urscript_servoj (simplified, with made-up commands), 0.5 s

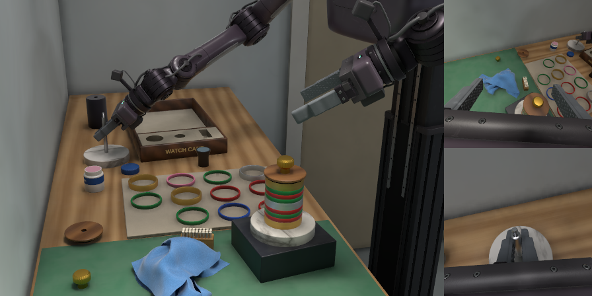R joints 26 40 -46 77 2 -48 -111, 658 -339 71, 71 -29 -65, -38 -93 0, 10. L joints -20 47 44 122 -74 2 -123, 458 332 323, 67 -51 -54, -61 -79 -1, 110. Torso joints 822. Base. Camera 922 1054 587, -37 -85 -37, -91 40 0
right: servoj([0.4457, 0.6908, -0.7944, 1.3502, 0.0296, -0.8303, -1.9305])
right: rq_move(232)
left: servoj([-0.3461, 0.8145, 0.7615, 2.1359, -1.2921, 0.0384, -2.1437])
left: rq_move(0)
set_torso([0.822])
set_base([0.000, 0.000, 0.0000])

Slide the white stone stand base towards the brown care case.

right: servoj([0.4456, 0.6895, -0.7953, 1.3497, 0.0283, -0.8311, -1.9311])
right: rq_move(174)
left: servoj([-0.3452, 0.8152, 0.7592, 2.1347, -1.2910, 0.0377, -2.1440])
set_base([0.000, 0.000, 0.0002])
